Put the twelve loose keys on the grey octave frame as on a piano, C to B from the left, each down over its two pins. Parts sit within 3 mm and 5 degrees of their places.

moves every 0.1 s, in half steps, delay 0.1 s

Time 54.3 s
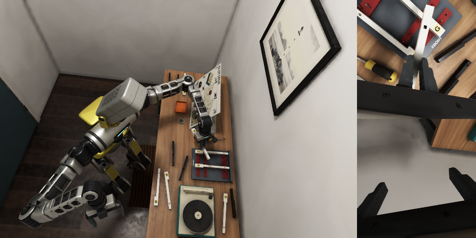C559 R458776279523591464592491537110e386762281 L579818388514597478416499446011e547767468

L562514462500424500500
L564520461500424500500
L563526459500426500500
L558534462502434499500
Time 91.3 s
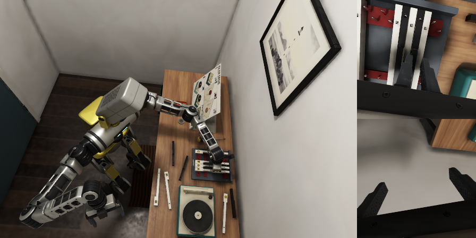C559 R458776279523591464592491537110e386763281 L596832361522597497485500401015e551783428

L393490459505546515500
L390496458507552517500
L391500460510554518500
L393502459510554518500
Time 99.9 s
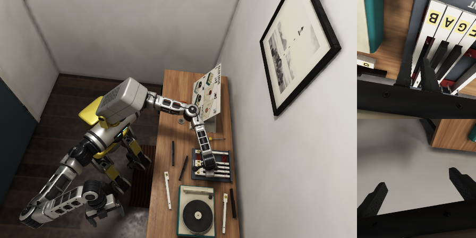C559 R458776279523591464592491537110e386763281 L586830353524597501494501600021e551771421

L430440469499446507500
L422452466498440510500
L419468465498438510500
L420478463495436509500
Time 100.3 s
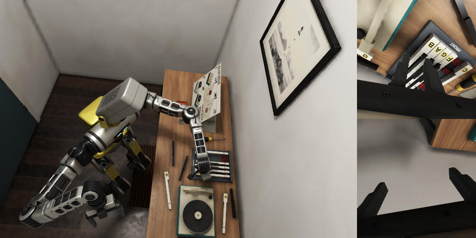C559 R458776279523591464592491537110e386763281 L569819346516598508452500588025e548767412

L420488463494434507500
L418496462494434507500
L418506462492434508500
L420512461492434506500
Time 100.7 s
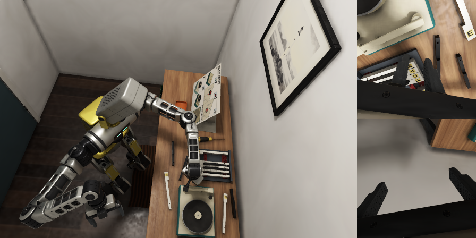C559 R458776279523591464592491537110e386763281 L549818336505600508412500548025e544767404

L420522461491436504500
L422532460491438504500
L428540464491442504500
L437548466492448501500
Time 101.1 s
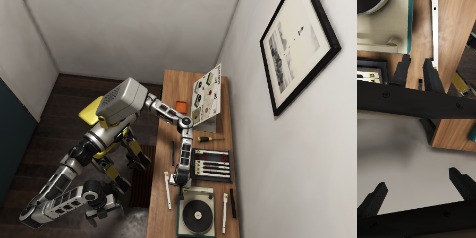C559 R458776279523591464592491537110e386763281 L532826328500600503400500504025e541772399

L452552475494458501500
L469550485496470500500
L486544493497482499500
L494532496498492501500
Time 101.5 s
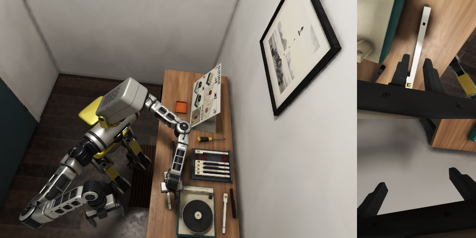C559 R458776279523591464592491537110e386763281 L526835325500600501401500485025e538778396

L499518498
L500508500
hold
hold
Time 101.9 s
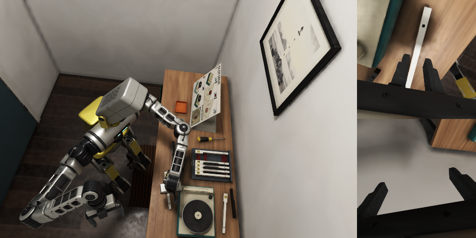C559 R458776279523591464592491537110e386763281 L526838325500600500401500484025e538779396

L499514503
L499528503
L498538501
L500538500
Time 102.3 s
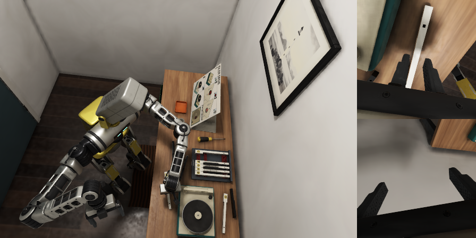C559 R458776279523591464592491537110e386763281 L526843325499600500401499484025e538782396

L500530500
L500520500
L500512500
hold
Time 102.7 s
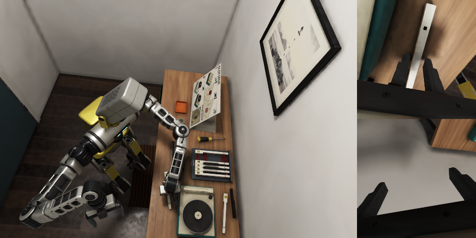C559 R458776279523591464592491537110e386763281 L526848325499600500401499484025e537784396

hold
L500500500500500500475
hold
hold
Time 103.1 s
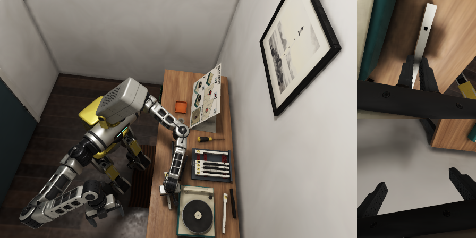C559 R458776279523591464592491537110e386763281 L526848325499600500401499484012e537784396

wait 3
L500482500
L501462502
L505440507499498498500
L511426515499494498500
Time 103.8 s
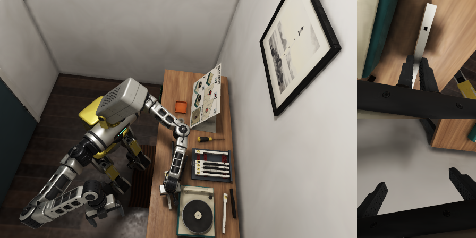C559 R458776279523591464592491537110e386763281 L526842325500600500401500484012e539780397

L525414528497486499500
L540410542496480500500
L554420553495474498500
L567438558497466499500
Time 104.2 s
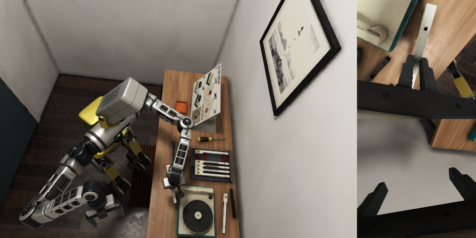C559 R458776279523591464592491537110e386763281 L533823333501600496404500472012e546771407

L580464559501460502500
L587488560503456503500
L593506558505454502500
L594516555503454503500
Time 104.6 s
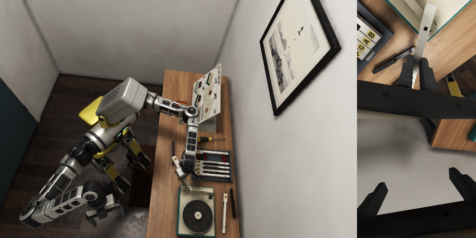C559 R458776279523591464592491537110e386763281 L551817346502600497418500443012e551770420

L594522555503454503500
L592522556503456501500
L592518556500456500500
L593516558500454500500
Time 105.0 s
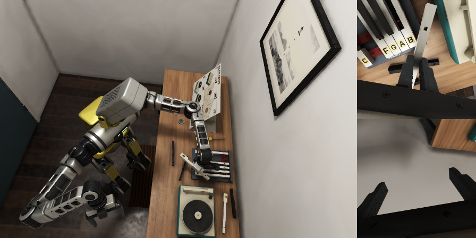C559 R458776279523591464592491537110e386763281 L571822358500600500442500419012e552772429

L591512559500452500500
L586512558502452499500
L580516554502454499500
L568522547500460500500
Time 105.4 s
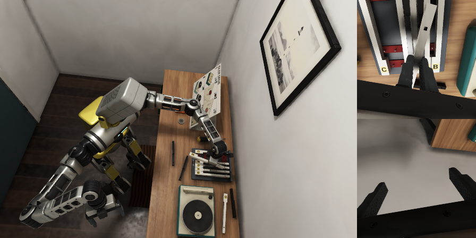C559 R458776279523591464592491537110e386763281 L593825373499600500480500402012e553773432

L549530533499472498500
L531536521501482497500
L515532509
L503524503500498500500
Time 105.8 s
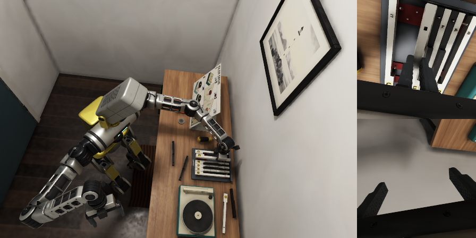C559 R458776279523591464592491537110e386763281 L601832378500600500495500400012e553776431

L500512500
hold
hold
L497504499
